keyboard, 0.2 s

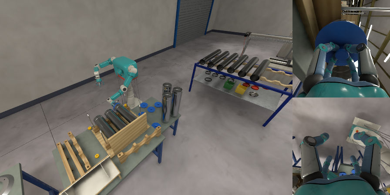R -825 1119 1724, 0 100 0, 98 0 22, 79, tips 0 -46 123, 47 0 123, 0 46 123, -47 0 123. L -480 1216 1280, 69 -6 -72, 49 -70 52, 19, tips 0 17 121, 16 0 120, 0 -15 120, -17 0 121. Base. Camera 1464, -3 64 77, 100 4 0

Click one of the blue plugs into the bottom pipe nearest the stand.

L> d5 r2 s4 i1 j1 x15 thumb 0 1 1
